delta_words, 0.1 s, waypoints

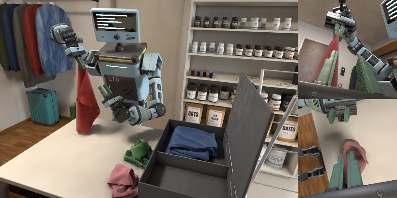R -380 237 1146, 44 88 -17, -37 0 -93, 3. L -263 346 1113, -61 -72 34, 49 0 87, 33. Base. Camera 1467, 1 35 94, 100 -4 0

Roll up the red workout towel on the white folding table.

R right 2 up 2 away 1 tipnear 2 ccw 13 tipleft 3 close 3 L right 7 down 7 away 1 ccw 2 tipright 1 B500500500
